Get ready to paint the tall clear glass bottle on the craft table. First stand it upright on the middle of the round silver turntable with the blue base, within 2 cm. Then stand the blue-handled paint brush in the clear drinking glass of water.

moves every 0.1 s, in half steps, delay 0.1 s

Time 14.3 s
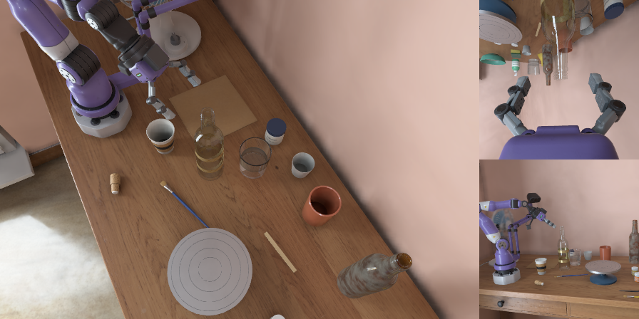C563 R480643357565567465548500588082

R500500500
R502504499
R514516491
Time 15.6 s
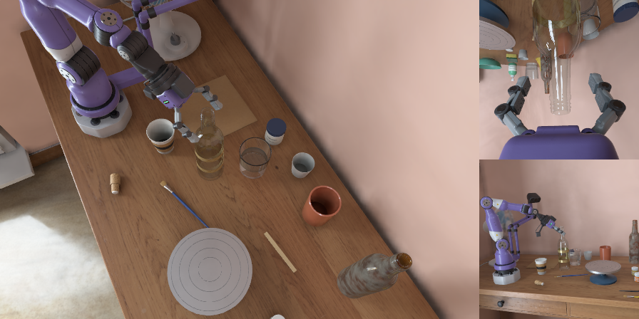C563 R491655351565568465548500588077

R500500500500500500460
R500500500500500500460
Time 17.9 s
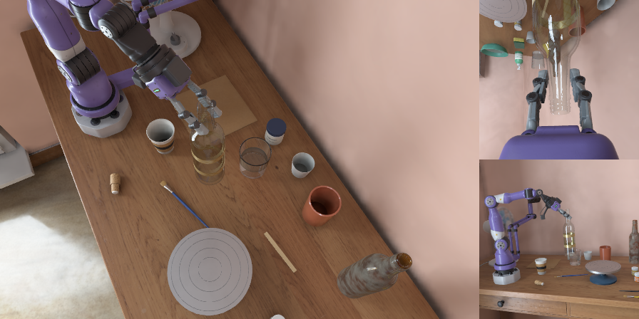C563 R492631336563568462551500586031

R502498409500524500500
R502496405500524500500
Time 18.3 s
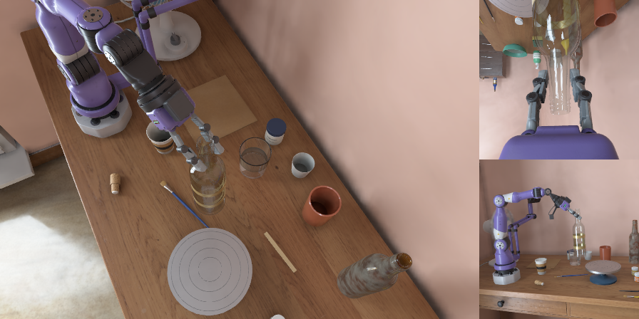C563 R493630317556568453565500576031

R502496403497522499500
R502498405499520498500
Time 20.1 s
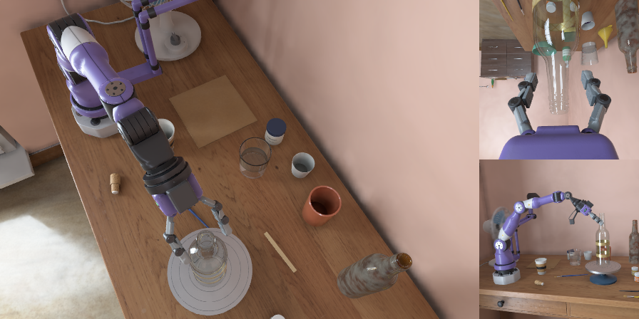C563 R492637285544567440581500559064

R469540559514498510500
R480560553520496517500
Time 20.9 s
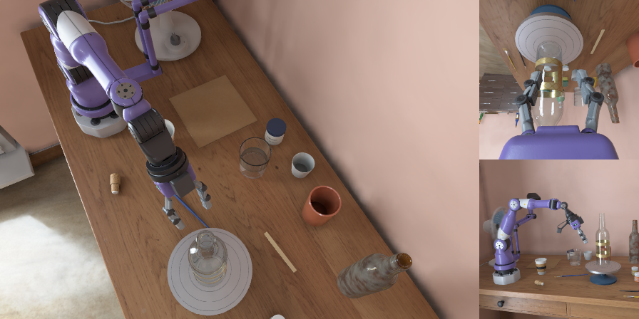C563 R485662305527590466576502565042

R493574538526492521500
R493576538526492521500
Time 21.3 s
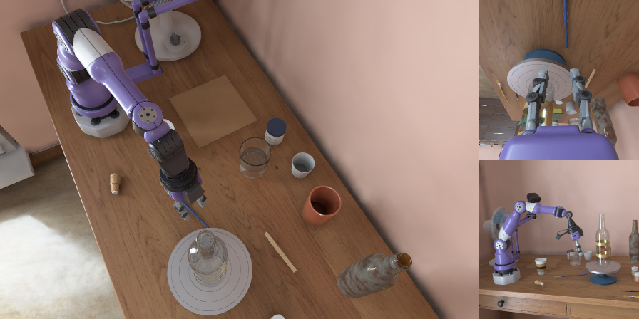C563 R484676312515597483573501569032

R496574527518494517500
R497560518512496511500
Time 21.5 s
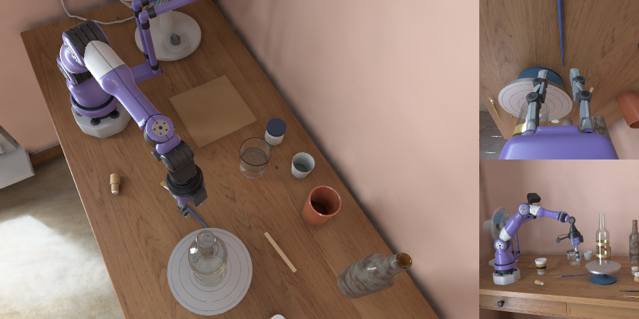C563 R483687317505600494571500571032

R499542509
R499522503
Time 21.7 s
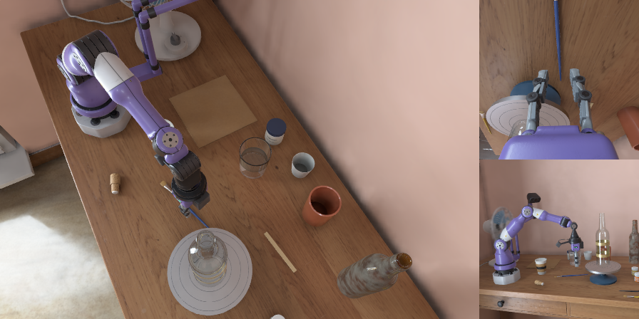C563 R483693319501600499569500572032

R500506500500500500500
hold
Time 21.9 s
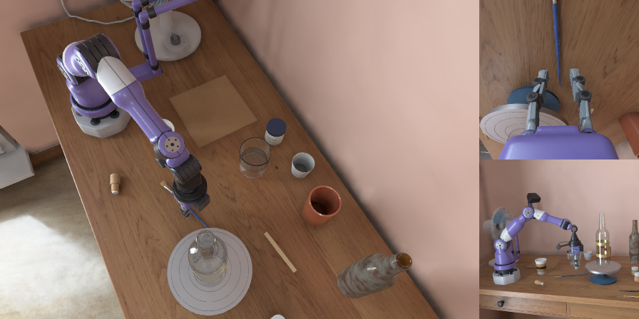C563 R483697320500600500569500572032

hold
R500514500
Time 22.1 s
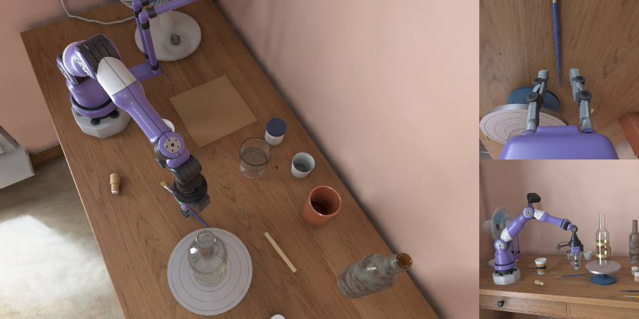C563 R483697320500600500569500572032

R499532498
R499540498
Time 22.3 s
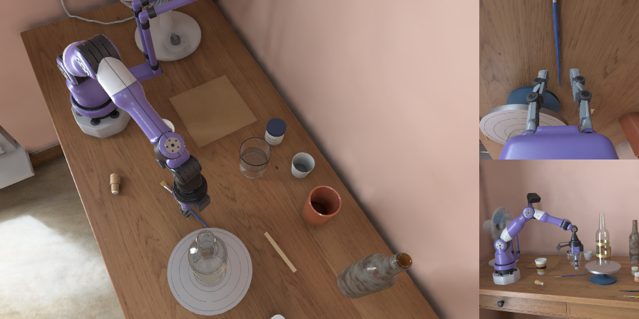C563 R483698320500600500569500572032

R500538500
R500532500
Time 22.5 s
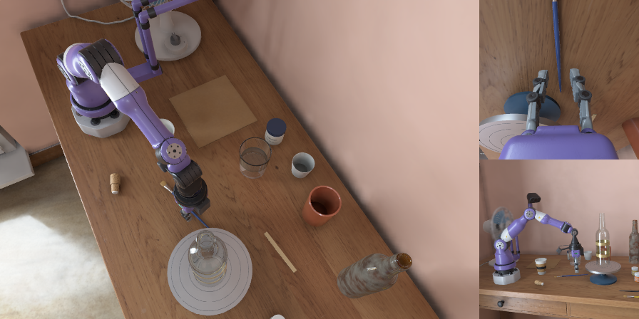C563 R483703319500600500569500572032

R500522500500500500468
R500512500
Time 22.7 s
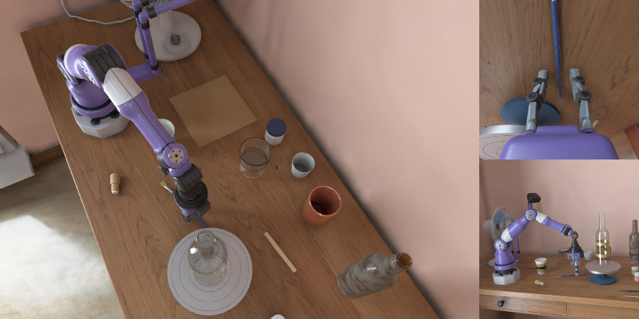C563 R483706320500600500569500572032

R500506500
hold
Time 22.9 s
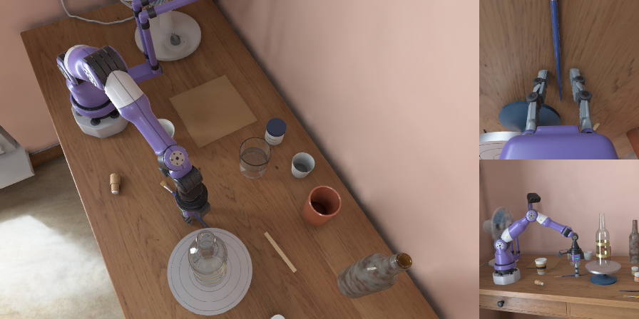C563 R483708320500600500569500572032

hold
hold
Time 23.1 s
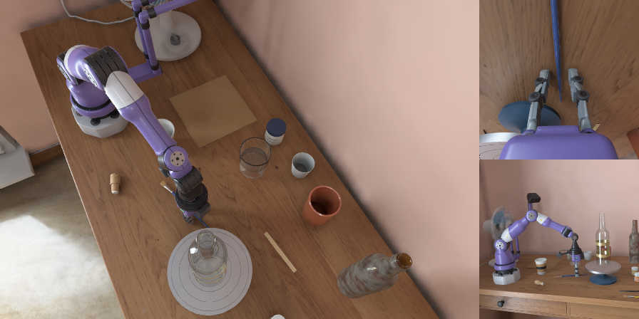C563 R483708319500600500569500572019

hold
hold
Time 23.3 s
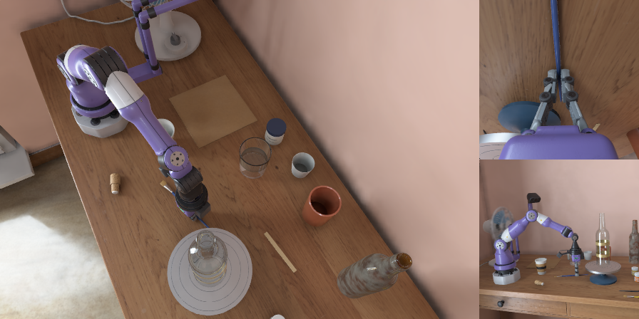C563 R483708319500600500569500572005

hold
R500482500
R503460501497500497500
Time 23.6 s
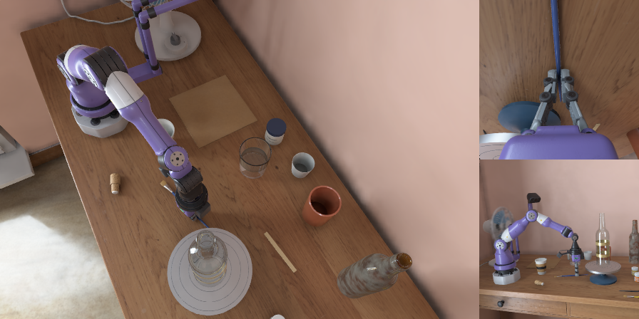C563 R483708320500600500569500572005

R512440504491496490500
R522430510484494484500
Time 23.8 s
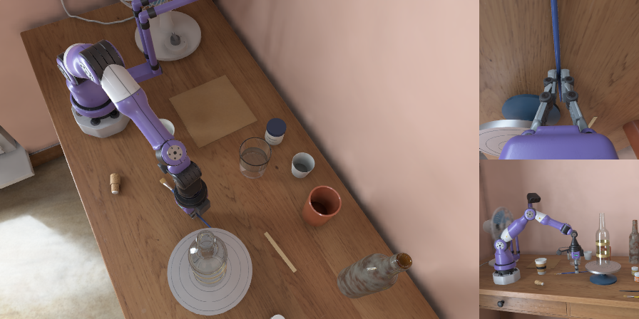C563 R483702320502600498569500572005

R535426518478492478500
R550426524475492475500
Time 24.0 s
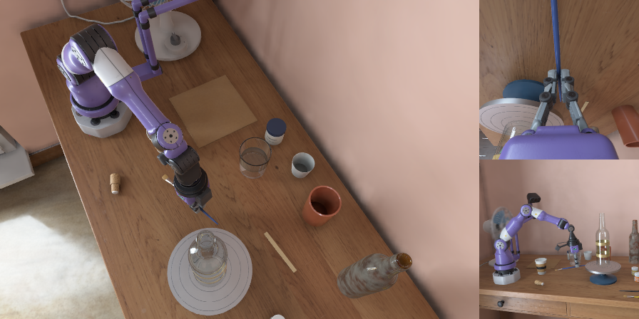C563 R486694321510599491567500574005

R560428529477492474500
R565428531479490473500
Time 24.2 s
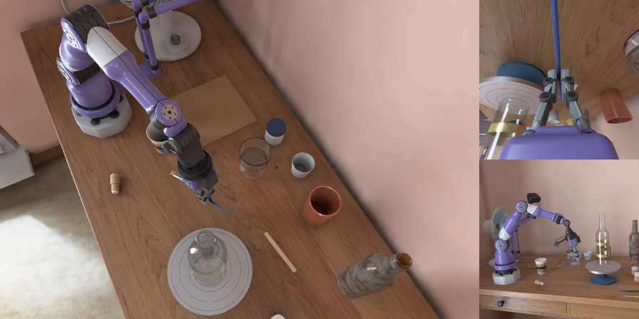C563 R492686324520596481565502576005

R566426533478490471500
R568426534478492471500
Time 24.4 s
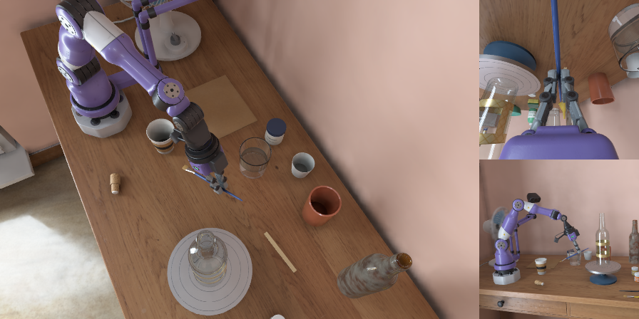C563 R500678328530592474562502578005

R568426534480492471500
R568426534479492469500
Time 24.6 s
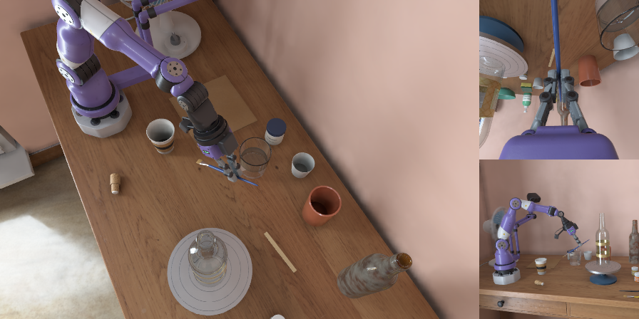C563 R507670332540586468560502580005

R571432536479492469500
R571442538479492469500
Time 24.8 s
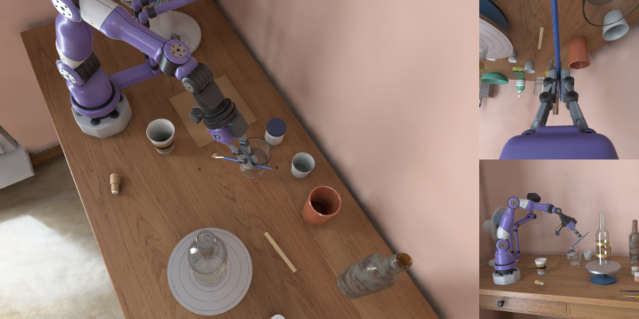C563 R515661336551577463558501582005

R571464536482492470500
R568486534484492471500
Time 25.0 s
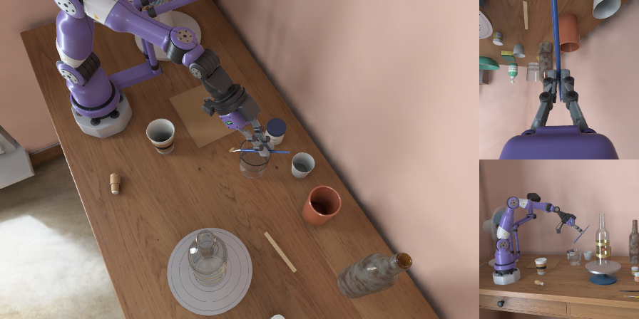C563 R523656340561568459555501583005

R554502529488494477500
R537510522491496484500
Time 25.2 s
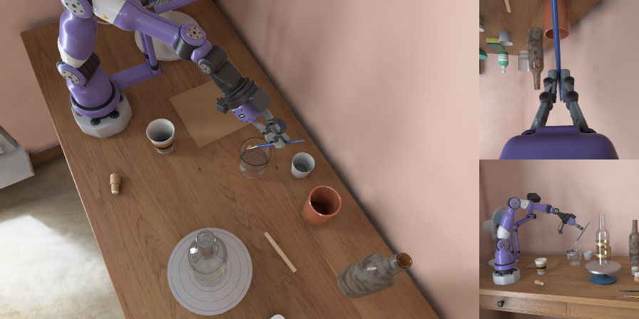C563 R530655343568559457553500585005

R518510511
hold
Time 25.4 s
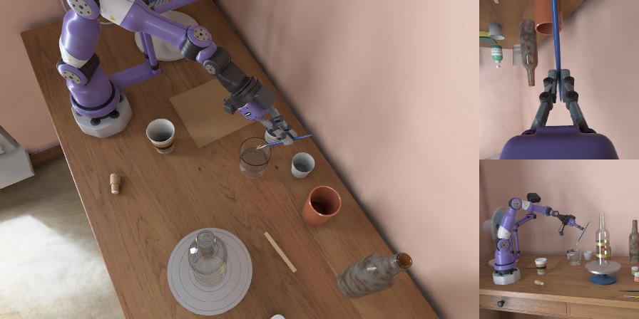C563 R533656345571555456552500585005

hold
hold
hold
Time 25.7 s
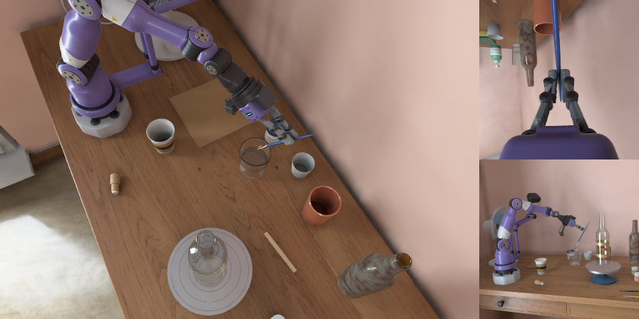C563 R533656345572554456552500585005

R495524504
R488550508
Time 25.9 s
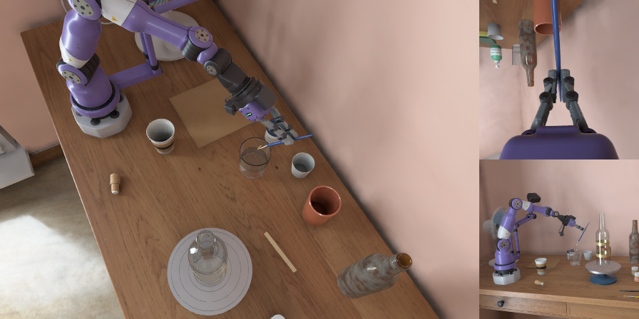C563 R533657345572554456552500585005

R483568512
R479576513
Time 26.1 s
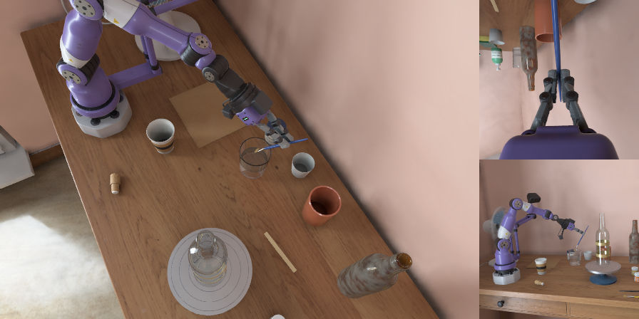C563 R531663346572554456552500585005

R481572513
R484558509
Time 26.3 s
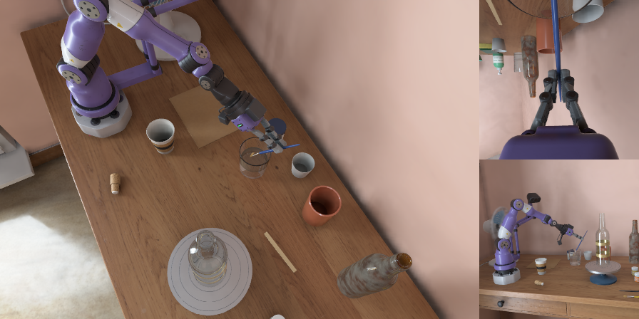C563 R529672348572554456552500585005

R489540506
R493526504500500500522
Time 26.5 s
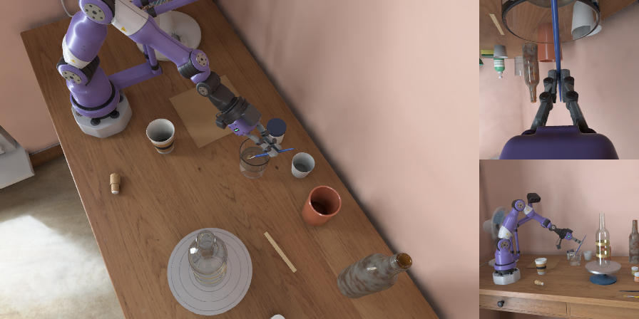C563 R528678349572554456552500585005

R497514503
hold
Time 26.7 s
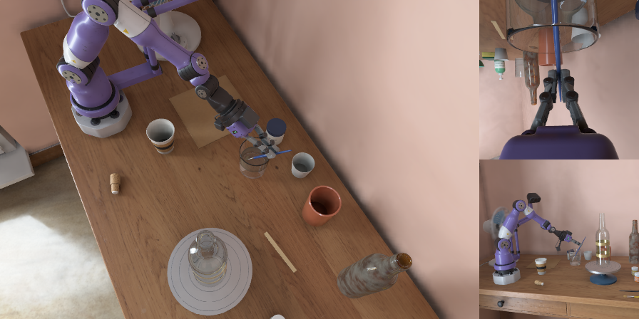C563 R527680349572554456552500585005

hold
hold
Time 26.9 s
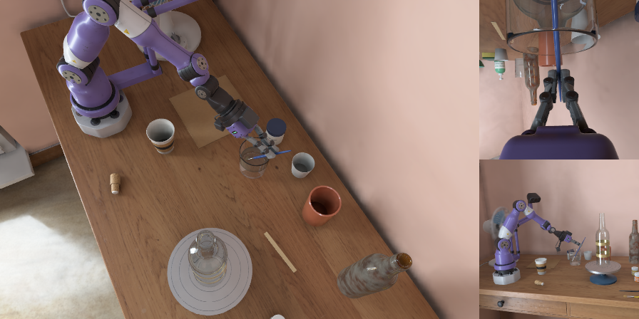C563 R527680349572554456552500585005

hold
hold
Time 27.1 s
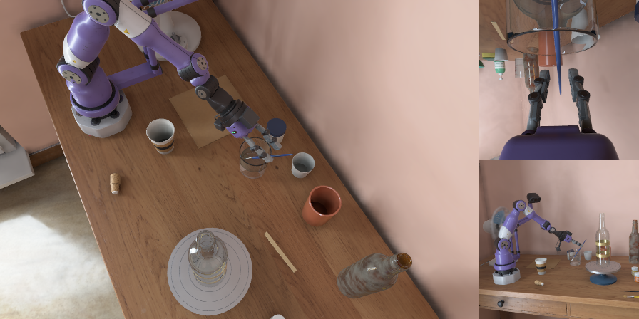C563 R527680349572554456552500585028

hold
R486490509500500500540
R472474518500500500540
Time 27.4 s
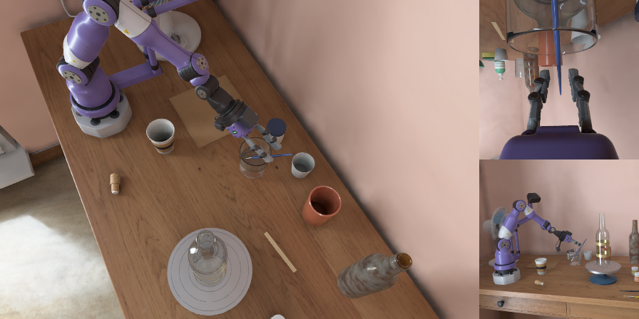C563 R527680349572554456552500585028

R463454523500500500540
R460440526500500500523
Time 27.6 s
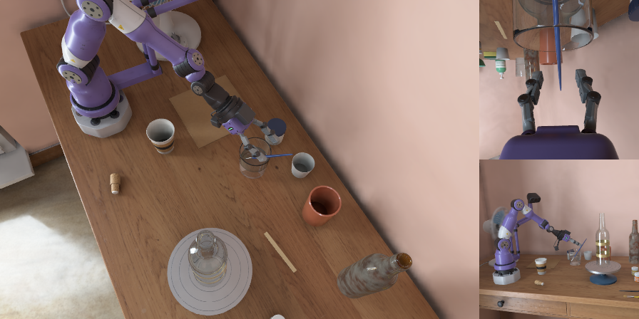C563 R524677351572554456552500585059

R459436524
R463436523
